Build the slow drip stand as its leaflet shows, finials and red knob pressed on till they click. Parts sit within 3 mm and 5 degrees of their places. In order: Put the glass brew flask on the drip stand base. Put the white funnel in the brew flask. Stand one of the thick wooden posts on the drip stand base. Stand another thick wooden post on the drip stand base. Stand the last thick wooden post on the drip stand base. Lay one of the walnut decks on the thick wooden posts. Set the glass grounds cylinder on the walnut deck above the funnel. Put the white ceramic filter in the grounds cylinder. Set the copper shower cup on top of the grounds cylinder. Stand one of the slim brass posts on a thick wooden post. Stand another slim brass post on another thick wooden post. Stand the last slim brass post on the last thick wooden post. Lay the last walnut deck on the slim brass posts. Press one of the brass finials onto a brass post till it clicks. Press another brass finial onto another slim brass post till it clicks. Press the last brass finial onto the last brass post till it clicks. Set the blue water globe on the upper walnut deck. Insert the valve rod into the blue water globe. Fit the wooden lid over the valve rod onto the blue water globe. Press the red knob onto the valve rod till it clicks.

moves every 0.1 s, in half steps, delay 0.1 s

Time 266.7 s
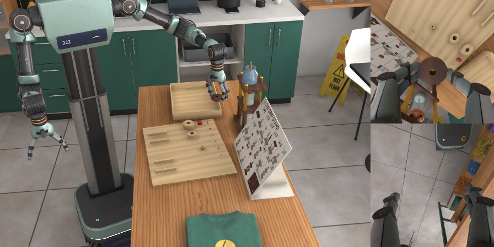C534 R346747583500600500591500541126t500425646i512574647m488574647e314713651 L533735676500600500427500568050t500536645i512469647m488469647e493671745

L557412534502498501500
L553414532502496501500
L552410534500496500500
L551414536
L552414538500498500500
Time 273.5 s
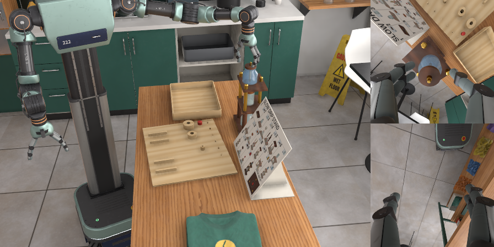C534 R346747583500600500591500541126t500425646i512574647m488574647e314713651 L565706696501600501423500563069t500544645i512458647m488458647e499657740

L421558460498500503500
L428574473
L436582483499500502500
L439584494
L436588499
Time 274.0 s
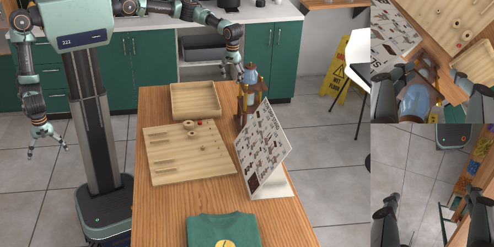C534 R346747583500600500591500541126t500425646i512574647m488574647e314713651 L545727688499600501423499563069t500544645i512458647m488458647e497657750

L436586508498500499500
L437584515
L437582522498500499500
L440584526
L443584532
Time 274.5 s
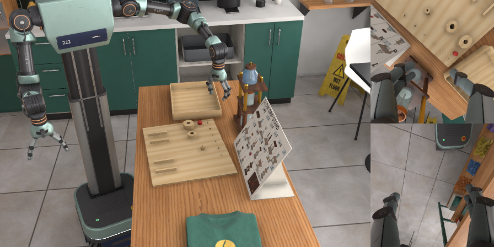C534 R346747583500600500591500541126t500425646i512574647m488574647e314713651 L529750692500600500423500563069t500544645i512458647m488458647e493661756

L445582536
L447582541
L450582543
L451582546
L455582548
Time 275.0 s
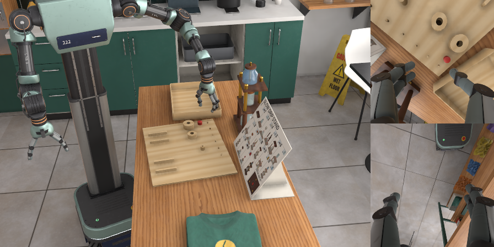C534 R346747583500600500591500541126t500425646i512574647m488574647e314713651 L516773703499600500423500563069t500544645i512458647m488458647e483674763

L458580545
L463578541
L474564529
L484546516
L492524507
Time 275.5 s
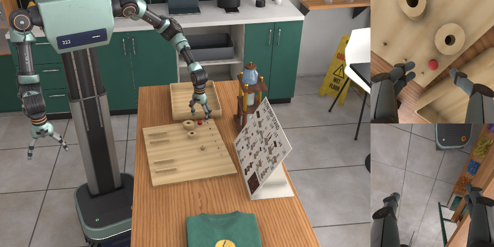C534 R346747583500600500591500541126t500425646i512574647m488574647e314713651 L508791711499600500423500563069t500544645i512458647m488458647e472686765

L496506503
hold
hold
L499512502t500491500i500508500m500508500
L501526503499500497500t500488500i500512500m500512500
L499528502t500488500i500512500m500512500
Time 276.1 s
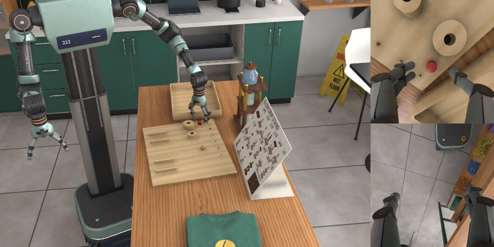C534 R346747583500600500591500541126t500425646i512574647m488574647e314713651 L508794712500600500423500563067t500542645i512459647m488459647e469689764

L499520502t500488500i500512500m500512500
L499510502t500488500i500512500m500512500
Lt500488500i500512500m500513500
L497498501t500488500i500512500m500513500
Lt500497499i500503499m500503499
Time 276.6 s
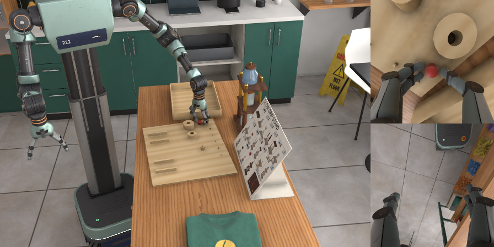C534 R346747583500600500591500541126t500425646i512574647m488574647e314713651 L508799712501600499423501563026t500522645i512479647m488479647e467693761

Lt500492498i500507498m500507498
Lt500486494i500511496m500511496
Lt500482493i500514495m500514495
hold
Li500514495
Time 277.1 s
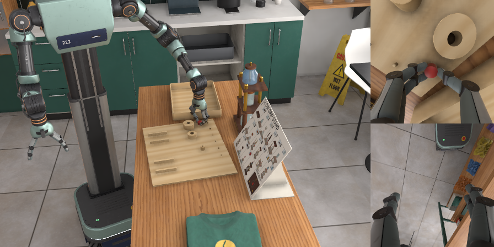C534 R346747583500600500591500541126t500425646i512574647m488574647e314713651 L508799712501600500423501563017t500517645i512483646m488484646e467693761

hold
L499494502t500489496i500510497m500508497
L500478500
L503458495
L513436482
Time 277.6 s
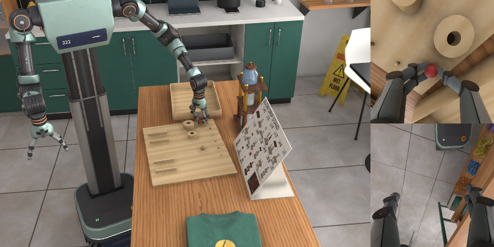C534 R346747583500600500591500541126t500425646i512574647m488574647e314713651 L508796712501600499423501563017t500517645i512483646m488484646e467692762

L522418469
L529410461
L536408456t500488495
L540406454t500487495i500511496m500509497
L542404455t500486495i500512496m500510497
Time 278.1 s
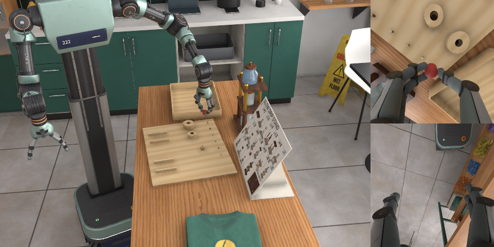C534 R346747583500600500591500541126t500425646i512574647m488574647e314713651 L517772701501600500423501563017t500517645i512483646m488484646e483675762

L541404459t500489496i500510497m500508498
L544406463
L544406467499502502500m500508497
L549404470501502503500
L551404474
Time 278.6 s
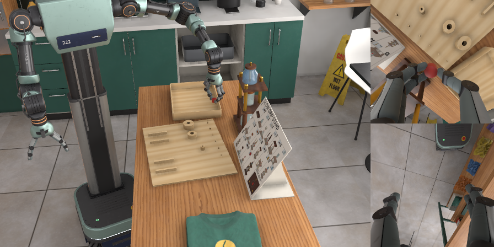C534 R346747583500600500591500541126t500425646i512574647m488574647e314713651 L528750692500600500423500564017t500517645i512483646m488484646e492661757

L553404479t500488495i500511496m500509497
L553404486501500503500
L551406492t500487495i500512496
L551402499t500485494i500513495m500511496
L549402507t500484493i500514495m500512496
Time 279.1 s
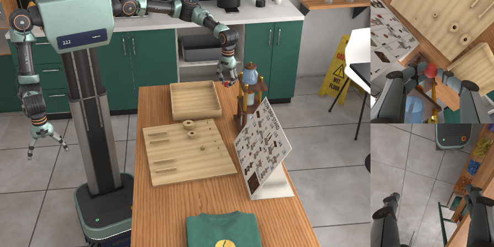C534 R346747583500600500591500541126t500425646i512574647m488574647e314713651 L545722687498600500423498564016t500517645i512483646m488484646e497655750

L549402511
L548404517
L552410527
L559416538
L563442551501500498500
